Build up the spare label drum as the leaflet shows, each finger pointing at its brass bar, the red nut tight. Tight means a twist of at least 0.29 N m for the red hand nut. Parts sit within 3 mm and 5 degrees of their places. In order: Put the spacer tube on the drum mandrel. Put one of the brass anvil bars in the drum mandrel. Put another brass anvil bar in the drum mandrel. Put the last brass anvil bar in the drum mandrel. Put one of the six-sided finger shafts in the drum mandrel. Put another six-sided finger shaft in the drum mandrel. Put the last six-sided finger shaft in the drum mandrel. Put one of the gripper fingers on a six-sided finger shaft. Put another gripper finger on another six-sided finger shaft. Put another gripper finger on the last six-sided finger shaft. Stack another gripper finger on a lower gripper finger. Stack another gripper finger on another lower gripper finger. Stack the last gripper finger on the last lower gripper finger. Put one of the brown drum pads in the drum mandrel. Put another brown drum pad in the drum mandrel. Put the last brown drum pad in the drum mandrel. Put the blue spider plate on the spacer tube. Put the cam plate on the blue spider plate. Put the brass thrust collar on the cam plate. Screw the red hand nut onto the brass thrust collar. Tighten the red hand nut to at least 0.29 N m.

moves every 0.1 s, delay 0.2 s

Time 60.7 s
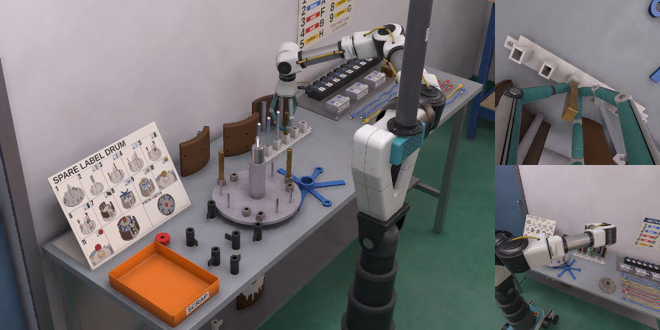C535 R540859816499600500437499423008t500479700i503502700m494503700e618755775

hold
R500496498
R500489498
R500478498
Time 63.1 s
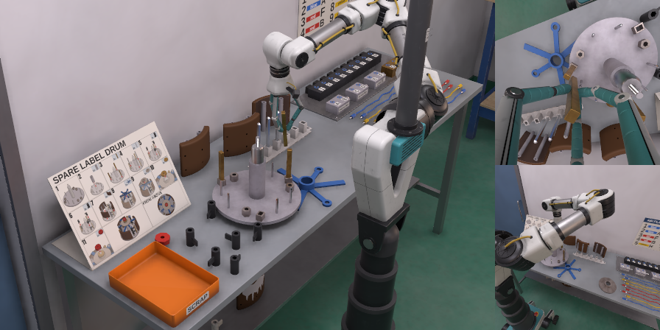C535 R531812735507599508400507499004t500482698i502501700m495502699e607720765

R470522432501523498500e435499469
R469528436501521499500e437506467
R472537444500518499500e443514470
R477544455500515499500e451521475
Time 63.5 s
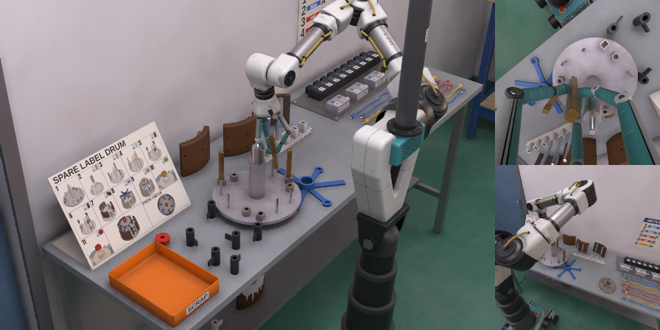C535 R520819708513599508405510530004t500482698i502501700m495502699e578716751

R485545472500510500500e465524485
R493542486e478524494
R498532495e489519500
R501522498e494515502
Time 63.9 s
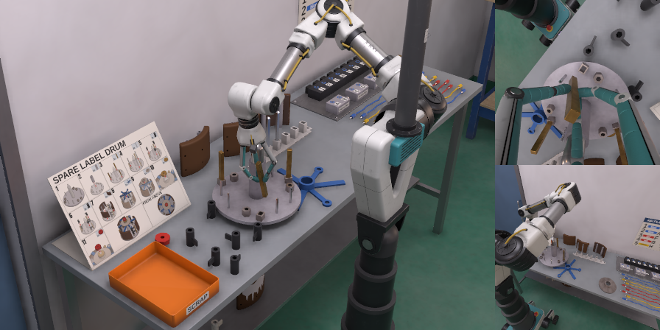C535 R512834694516599506412511546004t500482698i502502700m495502699e563724744

R500511499e497508501
Re499504501
R500500499
hold
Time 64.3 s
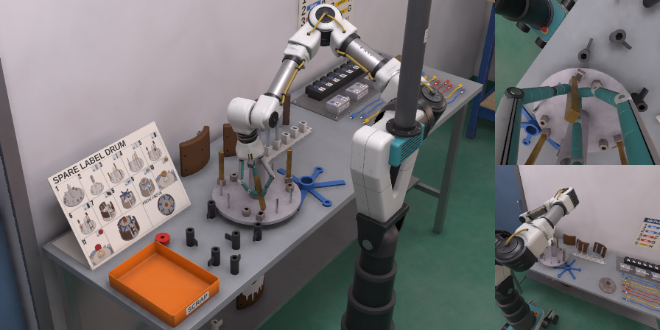C535 R512842694515599505412511546004t500482698i502502700m495502699e561727744

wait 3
R500499499
hold
hold
R499500499
R498502498
R498504498
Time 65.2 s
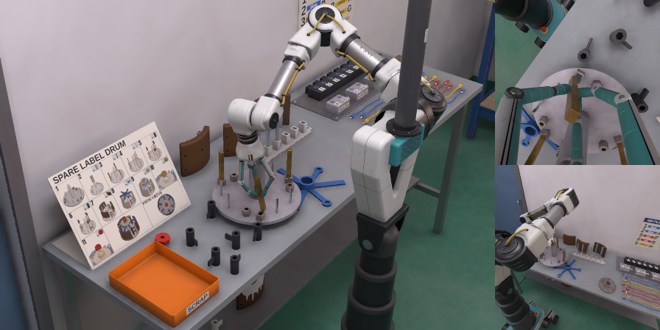C535 R512842694515599505412511546004t500482698i502502700m495502699e561727744

R497504498
R496504498
R495503498
R495502497
